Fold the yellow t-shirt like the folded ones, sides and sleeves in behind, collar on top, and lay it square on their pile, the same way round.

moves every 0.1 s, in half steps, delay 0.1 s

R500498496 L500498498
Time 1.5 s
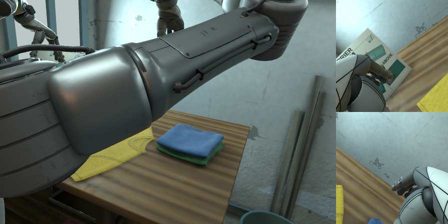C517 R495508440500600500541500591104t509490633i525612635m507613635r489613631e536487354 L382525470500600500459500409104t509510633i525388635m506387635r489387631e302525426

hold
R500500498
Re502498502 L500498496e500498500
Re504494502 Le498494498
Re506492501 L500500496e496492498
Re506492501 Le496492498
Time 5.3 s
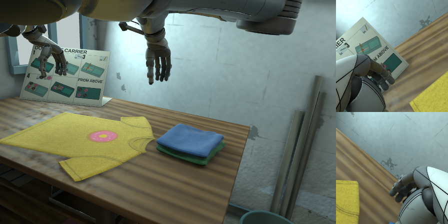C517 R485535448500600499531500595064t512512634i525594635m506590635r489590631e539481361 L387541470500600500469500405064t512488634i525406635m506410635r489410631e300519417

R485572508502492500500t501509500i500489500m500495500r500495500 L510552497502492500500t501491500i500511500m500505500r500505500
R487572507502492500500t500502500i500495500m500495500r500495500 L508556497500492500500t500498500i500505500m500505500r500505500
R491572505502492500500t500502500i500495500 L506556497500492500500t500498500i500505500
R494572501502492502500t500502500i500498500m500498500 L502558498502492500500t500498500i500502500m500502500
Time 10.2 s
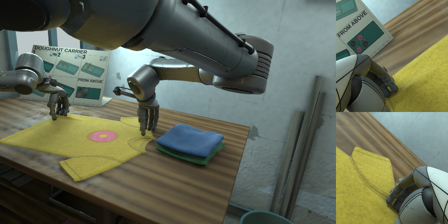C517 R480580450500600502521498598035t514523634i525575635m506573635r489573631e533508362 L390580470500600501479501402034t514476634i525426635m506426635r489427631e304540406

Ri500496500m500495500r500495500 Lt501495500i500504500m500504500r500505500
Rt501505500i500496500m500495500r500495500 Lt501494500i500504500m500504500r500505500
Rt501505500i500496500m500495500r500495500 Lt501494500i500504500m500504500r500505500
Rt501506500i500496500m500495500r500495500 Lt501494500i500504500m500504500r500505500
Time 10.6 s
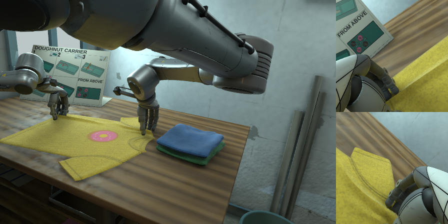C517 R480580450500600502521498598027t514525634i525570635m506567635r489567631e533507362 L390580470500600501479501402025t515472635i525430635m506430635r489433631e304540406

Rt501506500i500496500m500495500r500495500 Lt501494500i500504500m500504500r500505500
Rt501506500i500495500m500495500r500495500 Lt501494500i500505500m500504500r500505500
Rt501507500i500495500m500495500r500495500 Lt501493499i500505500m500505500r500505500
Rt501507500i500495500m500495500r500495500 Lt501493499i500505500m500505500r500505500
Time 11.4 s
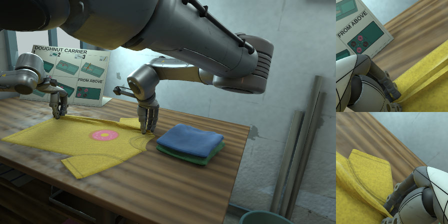C517 R480580450500600502521498598007t516534635i525559636m506556636r489554632e533507362 L390580470500600502479502402005t516462635i525441636m506441636r489446632e304540406

Rt501503499i500494499 Li500506500m500506500
Ri500493499 Lt501497499i500507498m500506499
Rt502512497i499496498m500496498 Lt501492498i499504499m500503499
Rt502517496i498495498m500496497 Lt502487496i498506498m500504498
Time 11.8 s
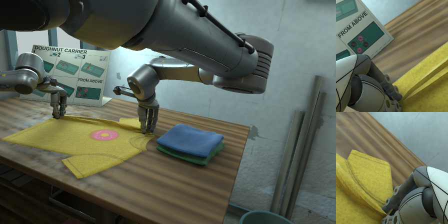C517 R480580450500600502521498598003t516535635i525555636m507553637r489552632e533507362 L390580470500600502479502402001t516461636i526445636m507444637r489449632e304540406

Rt502519496i498495498 Lt502482495i498507497m500504497
Rt502518495m499495497 Lt502482495i498508497
Rt502518495 Lt502483495
Rt502518495 Lt502483495m499505498
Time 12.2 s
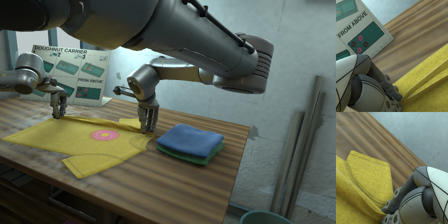C517 R480580450500600502521498598000t516536636i524552635m507554636r489552632e533507362 L390580470500600502479502402000t517460636i526445636m507443636r489449632e304540406

Rt502518495 Lt502484495
Rt503526491i498491496m499492496 Lt503475491i497513495m499508497
Rt505538484i496484493m499488494 Lt505463483i495520491m499511494
Rt506543480i495481491m499487493 Lt506458479i494522489m499513493
Rt506543479 Lt506458479
Rt506543479m498486492 Lt506459479i494522489
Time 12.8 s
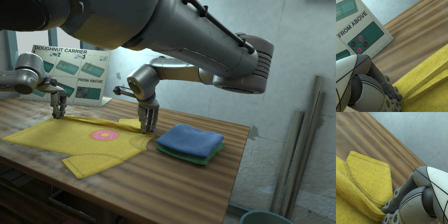C517 R480580450500600502521498598000t516537636i525552635m507554637r489552632e533507362 L390580470500600502479502402000t517459636i525445636m507444636r489449632e304540406

Rt506543479i494481490 Lt506459479
Rt506543479 Lt506459479
Rt506542479i494480490 Lt506459479
Rt506542480 Lt506459479
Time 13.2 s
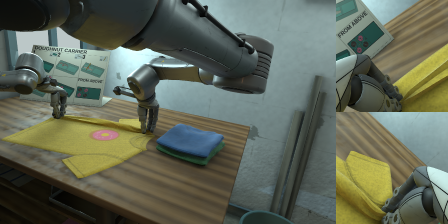C517 R480580450500600502521498598000t516539636i526554636m505554637r489552632e533507362 L390580470500600502479502402000t517458635i526445636m508444636r489449632e304540406

Rt506542480 Lt506459479
Rt506542480 Lt506459479
Rt506542479 Lt506459479
R500504498t506542479 L500502500t506459479
R502498498498500500500t506542479 L500496498t506459479
R502488498496500502500t506541479 L498488498496500502500t506459479
R500476496494500501500t506541479 L498476496494500501500t506459479
R501468494494500501500t506541479 L497468494494500501500t505459479
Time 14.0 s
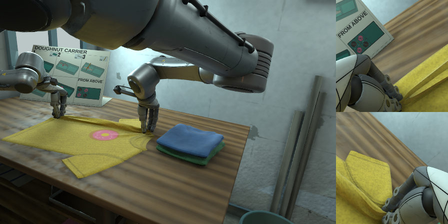C517 R480579450500600500521500598000t517539635i525555636m505554637r489552632e533507363 L389579470500600500479500402000t517458635i526445636m508444636r489449632e304539406

R501466492492500501500t506541479 L497466492492500501500t505459479
R499470490492500501500t506541479 L499468492492500503500t505459479
R499470490492500503500t506541479 L499470490492500503500t505459479
R497470490492500503500t506541479 L497470488492500501500t505460479
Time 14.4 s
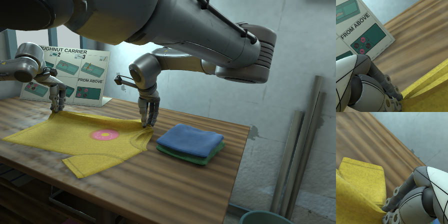C517 R480572449499600494521506598000t517539635i525555636m505554637r489552632e534501363 L389572468498600494479493403000t517458635i526445636m508444636r489449632e304535410

R498472486492500501500t506541479 L498470486492500501500t505460479
R498474486492500501500t506541479 L498474486492500503500t505460479e502480514
R499478488494500501500t506541479 L499480488t505460479e503482512
R499486490t506541479 L499486492496500502500t505460479e503492508
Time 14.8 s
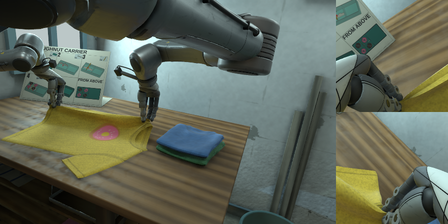C517 R479566446497599488521512597000t517539635i525555636m505554637r489552632e534497364 L388566466497599488479488403000t517458635i526445636m508444636r489449632e303531412

Rt506541479 Lt505460479e503498506
Rt506541479 L500496498500500500500t505460479
R500500498498500500500t506541479 Lt505460479
Rt506541479 Lt505460479
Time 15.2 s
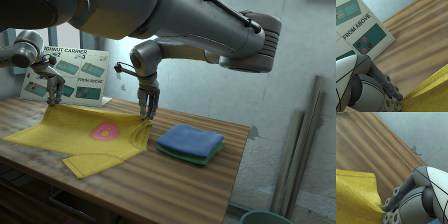C517 R479565445497599487521513597000t517539635i525555636m505554637r489552632e534497364 L388565465497599487479486403000t517458635i526445636m508444636r489449632e303530413

Rt506541479 Lt505460479
Rt506541479 Lt505460479
Rt506541479 Lt505460479
R501492494500500502500t506541479 L501492494498500500500t505460479
R499484490498500502500t506541479 L499484490496500502500t505460479
R498476486494500501500t506541479 L498476486494500503500t505460479
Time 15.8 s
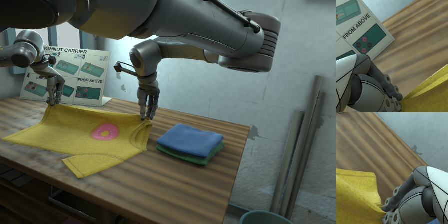C517 R479565445497599486521514597000t517539635i525555636m505554637r489552632e534497364 L388565465497599486479486403000t517458635i526445636m508444636r489449632e303530413

R496468481490500503500t506541479 L496468481492500503500t505460479
R496464479490500503500t506541479 L497464477490500503500t505460479
R497466477490500501500t506541479 L497464477490500503500t505460479
R497468475490500503500t506541479 L497466475490500503500t505460479
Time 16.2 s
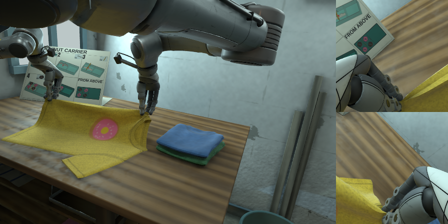C517 R478559441495598480521520596000t517539635i525555636m505554637r489552632e535493364 L387559461495598480479480404000t517457635i526445636m508444636r489449632e303527415

R497468475488500503500t506541479 L497468475490500503500t505460479
R495470473488500503500t506541479 L495468473490500503500t505460479e496470514
R495470473490500503500t506541479 L495470473490500503500t505460479e488454515
R495470471492500501500t506541479 L495470473490500501500t505460479e492456513
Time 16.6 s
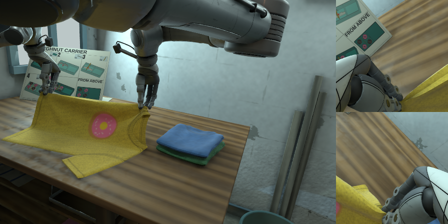C517 R477551435494596471521529593000t517539635i525555636m505554637r489552632e536488363 L386551455493596472480471406000t517457635i526445636m508444636r489449632e302519418

R496472469492500501500t506541479 L493472471490500501500t505460479e491462509
R496474469490500503500t506541479 L494474469490500503500t505460479e491454511
R494476469490500503500t506541479 L494474467492500503500t505460479e491458509
R494476467492500501500t506541479 L494474469492500501500t505460479e489460505
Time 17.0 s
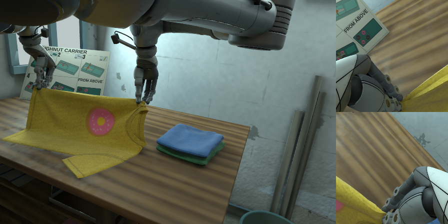C517 R476546429492594466520535592000t517539635i525555636m505554636r489552632e537486362 L385546449492594466480465408000t517457635i526445636m508444636r489449632e300512419

R494476465492500501500t506541480 L494476467490500501500t505460479e489454505
R496480469492500501500t506541480 L496478469492500501500t505460479e495460505
R497486477494500503500t506541479 L497484475494500501500t505460479
R498490486496498502500t506541479 L497490488t505460479
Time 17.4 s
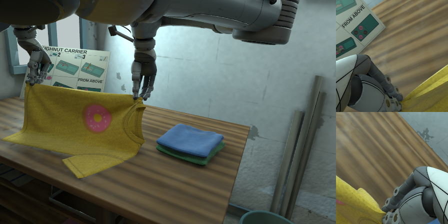C517 R474541422491591460520541589000t517539635i525555636m505554636r489552632e539483360 L383541442491591460481459411000t517457635i526445636m508444636r489449632e296502420

Rt506541479 Lt505460479
Rt506541480 Lt505460479
Rt506541480 Lt505460479
Rt506541480 Lt505460479
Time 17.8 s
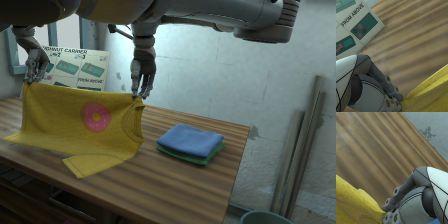C517 R474540421491591459519542589000t517539635i525555636m505554636r489552632e539483361 L383540441491591459481458411000t517457635i526445636m508444636r489449632e296502420

Rt506541479 Lt505460479
R500502498t506541479 L500502496t505460479
R500512498t506541479 L500510498t505460479
R502520500t506541480 L502518500t505460479
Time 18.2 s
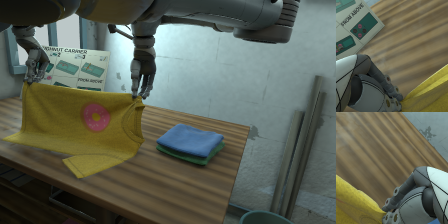C517 R474541421491591459519542589000t517539635i525555636m505554636r489552632e538483361 L383541441491591459481458411000t517457635i526445636m508444636r489449632e296502420

R503526504t506541480 L503526504t505460479
R503528508t506541480 L503528510t505460479
R504524515t506541479 L502524514t505460479
R506516519t506541479 L504516519t505460479
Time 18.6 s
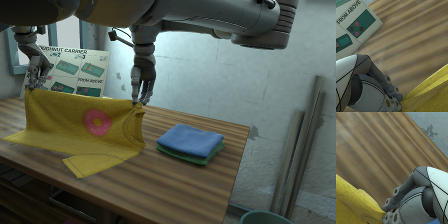C517 R474547423491591459519542589000t517539635i525555636m505554636r489552632e537487362 L383547443491591459481458411000t517457635i526445636m508444636r489449632e297506419

R507512525t506541479 L507510525t505460479
R508510531t506541480 L508508531t505460479
R510508535t506541480 L508508535t505460479
R510508533t506541480 L510510533t505460479
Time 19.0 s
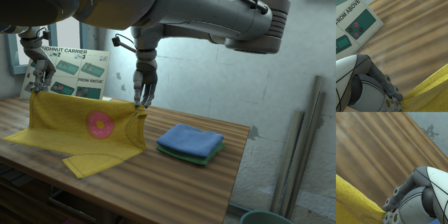C517 R475550429491591458519543588000t517539635i525555636m505554636r489552632e536488364 L384550448491591459481458411000t517457635i526445636m508444636r489449632e299507420

R508512531t506541479 L508512531t505460479
R507514529t506541479 L507512529t505460479
R507516527t506541479 L507514527t505460479
R507518525t506541480 L507518525t505460479
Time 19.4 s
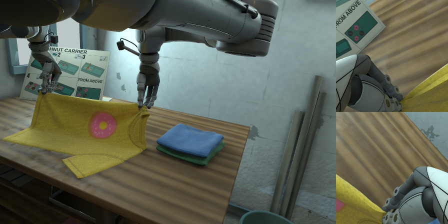C517 R477553437491590458519543588000t517539635i525555636m505554636r489552632e531490368 L386553457491591459481458411000t517457635i526445636m508444636r489449632e303510423

R507520525t506541480 L507520525t505460479
R507518523t506541480 L505518523t505460479
R506514517t506541479 L504514517t505460479
R503510508t506541479 L503508510t505460479
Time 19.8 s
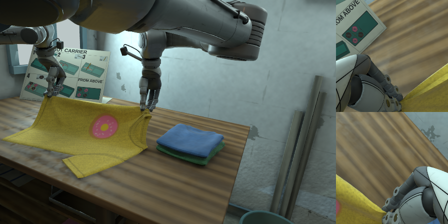C517 R479558443491590458519543588000t517539635i525555636m505554636r489552632e528493370 L388558463491591458481457411000t517457635i526445636m508444636r489449632e306512424

R502504502t506541479 Lt505460479
Rt506541480 Lt505460479
Rt506541480 Lt505460479
Rt506541480 Lt505460479
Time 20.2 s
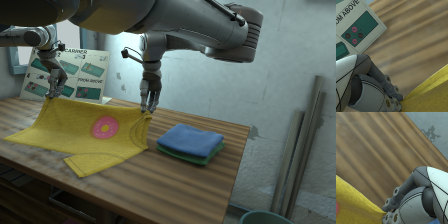C517 R479559444491591459519542589000t517539635i525555636m505554636r489552632e528493371 L388559464491591459481458411000t517457635i526445636m508444636r489449632e306513424

Rt506541479 Lt505460479
R502500498t506541479 L502500500t505460479
R502506502t506541479 L502506502t505460479
R503514508t506541480 L503514508t505460479
R504520515t506541480 L504520515t505460479
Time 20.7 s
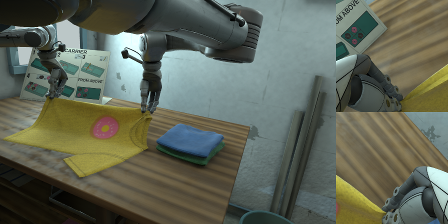C517 R479560445491591459519542589000t517539635i525555636m505554636r489552632e527494371 L388560465491591459481458411000t517457635i526445636m508444636r489449632e307514424

R506524521t506541480 L506524521t505460479
R507524523t506541479 L507522525t505460479
R507522525t506541479 L507520525t505460479
R507518527t506541480 L507518527t505460479
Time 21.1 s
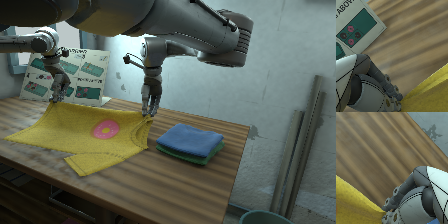C517 R480565450491590458519543588000t517539635i525555636m505554636r489552632e523497374 L389565470491591459481458411000t517457635i526445636m508444636r489449632e311516425

R507516529t506541480 L507516529t505460479
R509516529t506541480 L507516529t505460479
R507516529t506541479 L507516529t505460479
R509516529t506541479 L509514529t505460479
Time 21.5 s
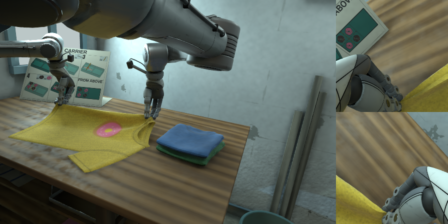C517 R482569457491590458519543588000t517539635i525555636m505554636r489552632e519499377 L390569476491591458481457411000t517457635i526445636m508444636r489449632e314518426

R507516527t506541480 L507514527t505460479
R506512519t506541480 L506512521t505460479
R505508511t506541480 L505508513t505460479
R502502504t506541479 Lt505460479
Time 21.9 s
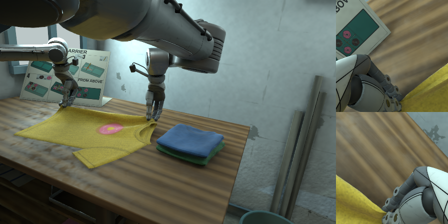C517 R483573463491590458519543588000t517539635i525555636m505554636r489552632e512501381 L392573483491591458481457412000t517457635i526445636m508444636r489449632e319519428

Rt506541479 Lt505460479
Rt506541480 Lt505460479
Rt506541480 Lt505460479
R502500498t506541480 L500498500t505460479
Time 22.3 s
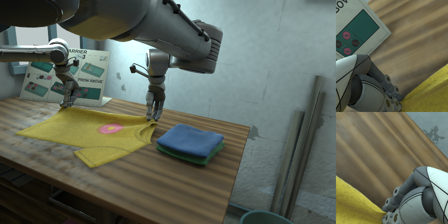C517 R483573464491591459519542589000t517539635i525555636m505554636r489552632e512501381 L392573483491591459481458411000t517457635i526445636m508444636r489449632e319519428

R502502502t506541479 L502502504t505460479
R503506508t506541479 L503506508t505460479
R504510515t506541480 L504510515t505460479
R504512519t506541480 L506512519t505460479
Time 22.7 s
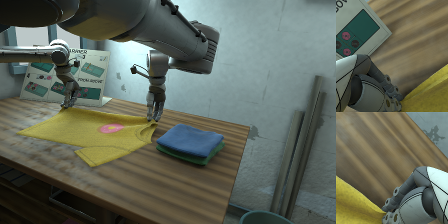C517 R484575466491591459519542589000t517539635i525554636m505554636r489552632e510502382 L392575485491591459481458411000t517457635i526445636m508444636r489449632e320520428

R506512519t506541480 L506512519t505460479
R506512517t506541480 L506512519t505460479
R505510513t506541479 L504510515t505460479
R503504506t506541479 L503504508t505460479
